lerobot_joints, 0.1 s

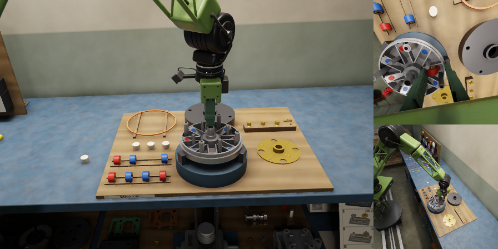R joints 6 36 99 0 45 -129, 856 -86 102, -1 0 -100, 84 54 0, 40. Torso joints 577. Base. Camera 218 -441 538, 71 48 -51, 54 -84 -4
{"j1.pos": 6.2, "j2.pos": 36.1, "j3.pos": 98.9, "j4.pos": 0.0, "j5.pos": 45.3, "j6.pos": -129.0, "grip.pos": 38, "t1.pos": 576.6, "forward.pos": 0.0, "left.pos": 0.0, "turn_left.pos": 0.0}

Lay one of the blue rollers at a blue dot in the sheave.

{"j1.pos": 6.0, "j2.pos": 34.8, "j3.pos": 98.5, "j4.pos": 0.1, "j5.pos": 47.0, "j6.pos": -128.8, "grip.pos": 38, "t1.pos": 576.7, "forward.pos": 0.0, "left.pos": 0.0, "turn_left.pos": 0.0}
